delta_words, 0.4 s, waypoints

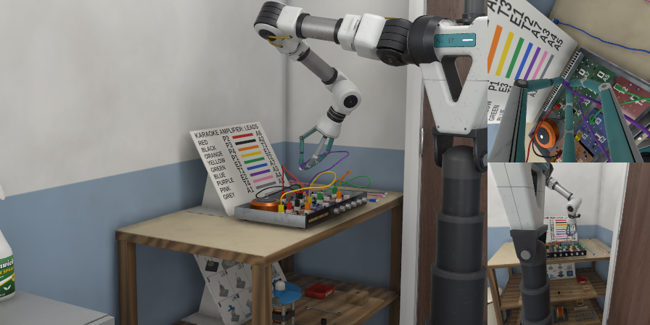R 210 372 2420, -42 84 35, 71 54 -45, 6, tips 0 -18 198, 4 3 198, -3 3 198. Base. Camera 1345, 0 15 99, 100 0 0

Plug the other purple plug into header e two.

R right 31 up 16 near 87 tipnear 13 cw 2 tipright 28 open 22t500523492i472483484m528483484 B500500500
